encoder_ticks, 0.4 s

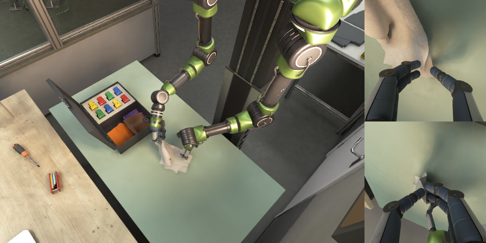R joints -4 -17 101 47 -39 140, 443 -96 957, 17 36 -92, -88 -37 -30, 0, tips 0 -9 144, 12 6 146, -12 7 146. L joints -30 -4 84 21 -100 42, 359 33 881, 20 0 -98, -95 -23 -20, 18, tips 0 18 145, 12 -17 146, -12 -17 146. Torso joints 841. Base. Camera 801 423 2084, -39 -39 -83, -74 68 3
2001,1854,3201,2578,1602,3639,0,0,-9,144,12,6,146,-12,7,146,1709,2007,3008,2287,907,2529,18,0,18,145,12,-17,146,-12,-17,146,841,0,0,2048

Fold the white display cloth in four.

2001,1855,3201,2578,1602,3639,0,0,-8,144,12,6,145,-12,6,146,1701,2002,2993,2279,942,2525,19,0,18,145,12,-17,147,-12,-17,147,841,0,0,2048
